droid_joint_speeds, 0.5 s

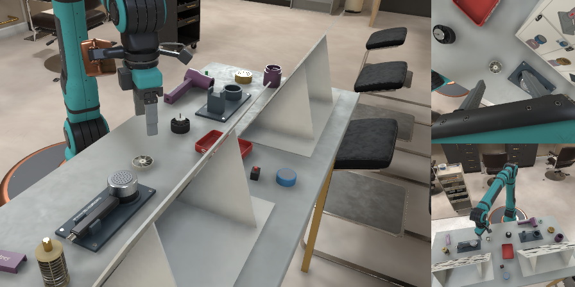R joints 48 -1 98 0 83 97, 460 -434 137, 0 1 -100, 58 -81 0, 80. Camera 726 -1110 537, -14 83 -54, 98 19 4

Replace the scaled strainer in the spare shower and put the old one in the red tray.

[0.19, 0.14, -0.11, -0.01, -0.04, 1.74, 0.27]
